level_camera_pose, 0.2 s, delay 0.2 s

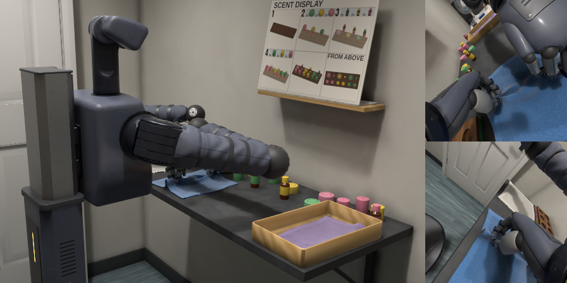R -120 511 1529, -1 100 1, -63 -1 77, 1, tips 16 43 122, 22 59 126, 4 58 124, -13 54 122, -27 56 110. L -4 512 1624, 0 100 -1, -63 1 77, 2, tips 16 -42 123, 21 -59 126, 4 -59 124, -13 -54 122, -28 -55 109. Base. Camera 1342, 0 24 97, 100 -1 0
R470628632499600501437499577001t500500500i500500500m500500500r500500500l500500500 L499628656500600499437501577002t500500500i500500500m500500500r500500500l500500500 B500500500

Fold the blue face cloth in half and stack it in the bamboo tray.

R470624632499600501437499577000t501514494i499488496m500497498l500499500 L499624656500600499437501577000t502484493i498511496m501504498
